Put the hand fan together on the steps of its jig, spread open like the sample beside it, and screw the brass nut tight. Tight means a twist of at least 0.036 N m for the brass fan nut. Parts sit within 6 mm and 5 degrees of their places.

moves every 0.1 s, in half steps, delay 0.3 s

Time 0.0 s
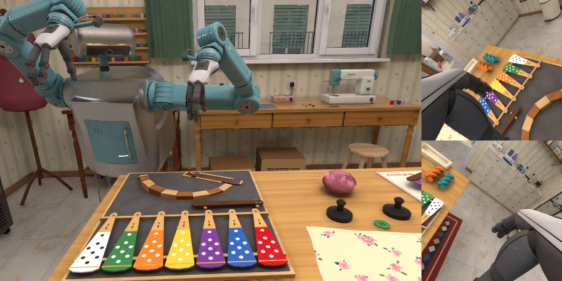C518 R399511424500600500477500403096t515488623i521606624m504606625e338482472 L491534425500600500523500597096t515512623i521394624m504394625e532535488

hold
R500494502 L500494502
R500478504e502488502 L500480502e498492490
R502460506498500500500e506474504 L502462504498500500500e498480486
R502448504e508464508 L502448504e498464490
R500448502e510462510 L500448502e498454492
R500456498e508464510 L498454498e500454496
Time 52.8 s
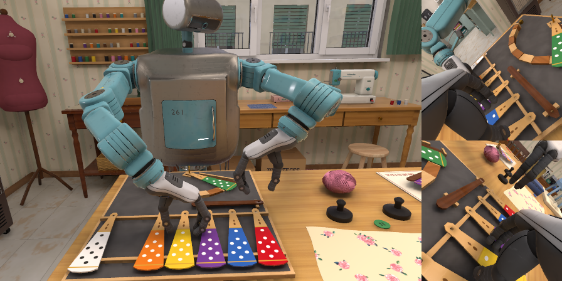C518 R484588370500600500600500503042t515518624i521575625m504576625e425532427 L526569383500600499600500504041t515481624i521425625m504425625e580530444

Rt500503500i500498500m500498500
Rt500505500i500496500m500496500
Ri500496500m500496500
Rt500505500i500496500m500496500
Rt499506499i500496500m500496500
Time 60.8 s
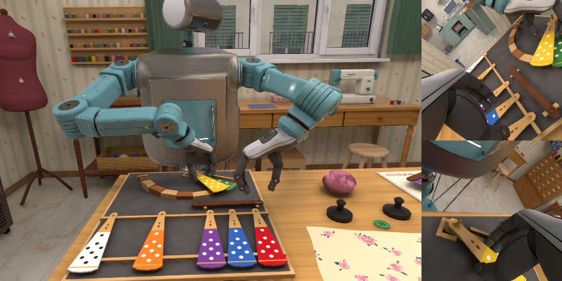C518 R491587435505600494578500563028t516524624i522565625m504567625e402540431 L526569383500600499600500504041t515481624i521425625m504425625e580530444

Rt500499500i500501500m500501500
Rt500499500i500502500m500502500
Rt500498500i500503500m500503500
Rt500497500i500503500m500503500
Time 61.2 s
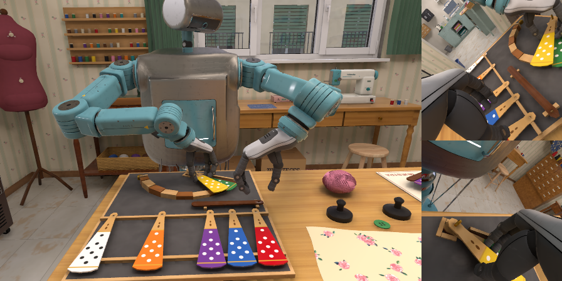C518 R491587435504600494578500563029t516522625i522566625m504568626e402540431 L526569383500600499600500504041t515481624i521425625m504425625e580530444

Rt500495500i500507500m500506500
Rt500497500
Rt499499500i500505500
hold
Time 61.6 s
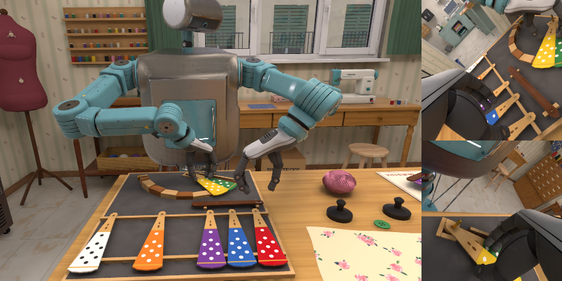C518 R491587435504600494578500563037t516519625i522570625m504572626e402540431 L526569383500600499600500504041t515481624i521425625m504425625e580530444

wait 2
R500492500 L500504496
R500480500 L500510492
R496462496e494474492 L500520484
R490446488500504500500 L501532472
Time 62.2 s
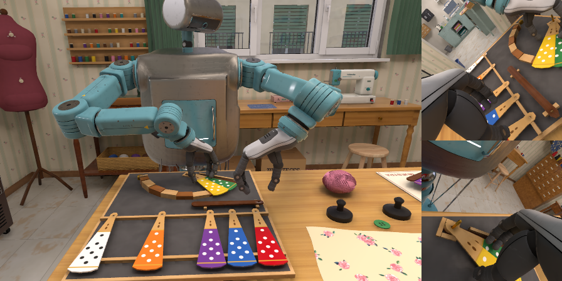C518 R491587435504600494578500563042t515518625i522575625m504575626e402539431 L526569382500600499600500504041t515481624i521425625m504425625e580530444

R473448471502510500500 L501540464
R451466449502516500500 L501542462
R435482431504522500500 L501536468
R425488421504526502500 L500524478
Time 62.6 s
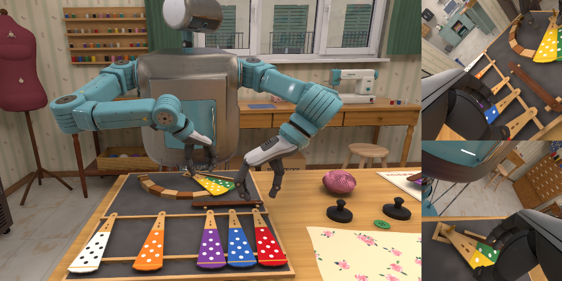C518 R490579434504600494579500562042t515518625i522575625m504575626e401535430 L526573379500600499600500504041t515481624i521425625m504425625e577531442

R421492419504528502500 L500512488
R422492417502528502500 L500504496
R422492417502528502500e462482515
R424490417502528502500
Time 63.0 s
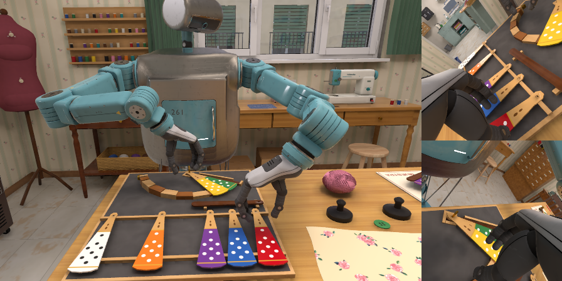C518 R476574418503600496588499547042t515518625i522575625m504575626e388532434 L526581372500600500600500504041t515481624i521425625m504425625e568533438

R423490419502528502500
R421492419504528502500
R423492421504526502500
R429492425502526502500
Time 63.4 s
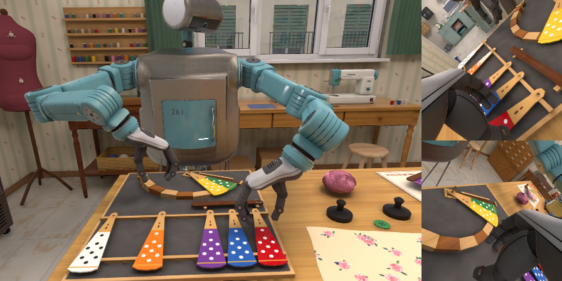C518 R461572402502600498595499530042t515518625i522575625m504575626e382529436 L526581372500600499600500504041t515481624i521425625m504425625e568532438

R445492439500520502500
R463496459500514502500
R480498478
R492500492500504500500
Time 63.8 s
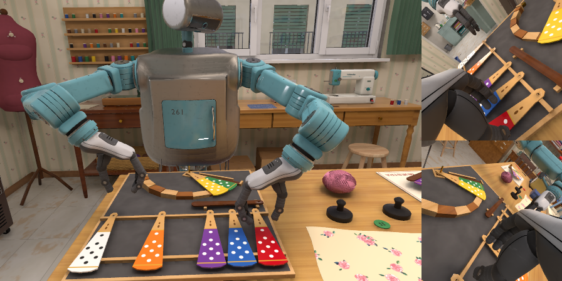C518 R443570384501600500600499508042t515518625i522575625m504575626e380527437 L526581372500600499600500504041t515481624i521425625m504425625e568532438

R498500498
hold
hold
L500510498
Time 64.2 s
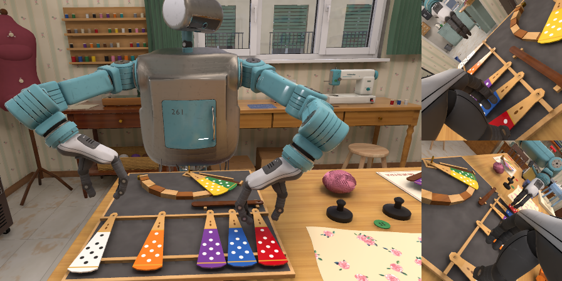C518 R439569380501600501600499503042t515518625i522575625m504575626e380527436 L526581372500600499600500504041t515481624i521425625m504425625e568532438

L500520498
L500528500
L500530500502500500500
L502530500
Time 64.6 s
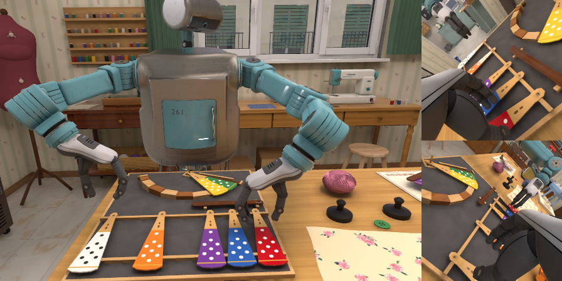C518 R439569380501600501600499503042t515518625i522575625m504575626e380527436 L526583372500600499600500504041t515481624i521425625m504425625e567533438

L500524500
L500512500
L500504500
Li500499500
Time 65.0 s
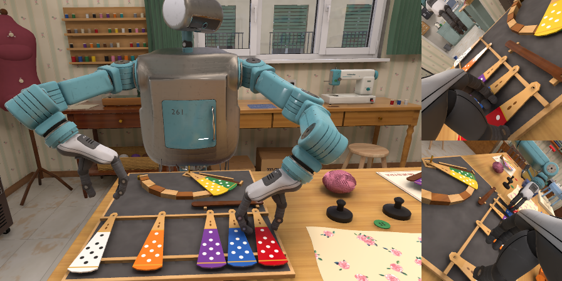C518 R439569380501600501600499503042t515518625i522575625m504575626e380527436 L526588372500600500600500504041t515481624i521425625m504425625e565535437

Lt500501501
Lt500498500i500502500m500502500
Lt500496500i500504500m500505500
Lt500495500
Li500505500m500505500
Li500505500m500505500
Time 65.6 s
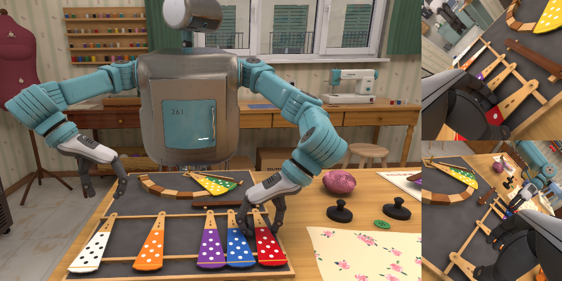C518 R439569380501600501600499503042t515518625i522575625m504575626e380527436 L526589372500600500600500504040t515481624i521426625m504427625e565536437

Lt500495500i500505500m500505500
Li500505500m500505500
Lt500498500i500506500m499500500
Lt500499500i500505500m500499500
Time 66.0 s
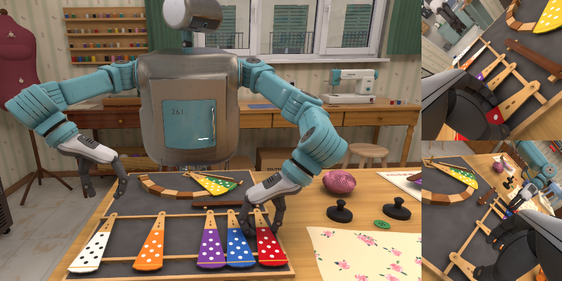C518 R439569380501600501600499503042t515518625i522575625m504575626e380527436 L526589372500600500600500504033t516480625i521430626m504433625e565536437

Li500506500
Li500506500
Li500507500
Lt500493499i500503499m500502500
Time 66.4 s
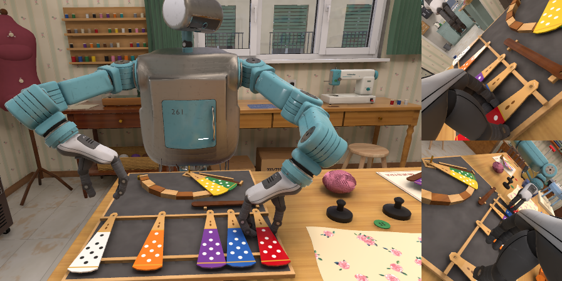C518 R439569380501600501600499503042t515518625i522575625m504575626e380527436 L526589372500600500600500504031t516480625i521435626m504433625e565536437

Lt500489498i500505497m500503499
Lt500487498i499507497m500503499
hold
Lt501489498i499508498m500504499
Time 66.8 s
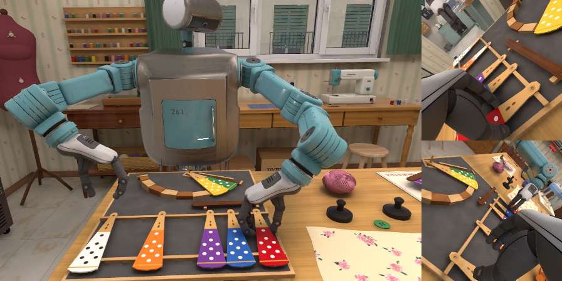C518 R439569380501600501600499503042t515518625i522575625m504575626e380527436 L526589372499600500600501504029t515479625i521436626m504434625e565536437

hold
Li500508498
Lt502489498
Lt502493499i500505499
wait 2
Lm500503499
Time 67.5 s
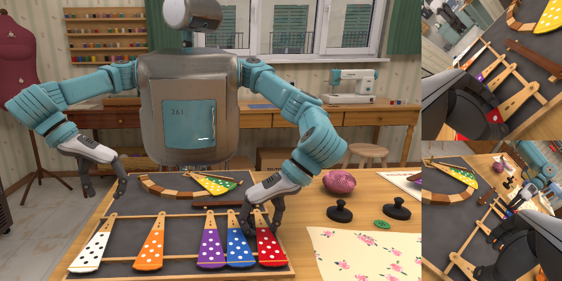C518 R439569380501600501600499503042t515518625i522575625m504575626e380527436 L526589372500600500600500504027t515478625i521437626m504434625e565536437

Lt501492499
hold
hold
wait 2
L502494500
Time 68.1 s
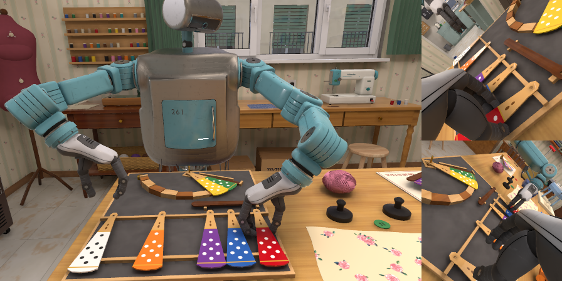C518 R439569380501600501600499503042t515518625i522575625m504575626e380527436 L526589372499600500600501504028t515478625i521437626m504434625e565536437

L502480500
L500466500
L500464500t500492499
L500478500
Lt499492499
hold
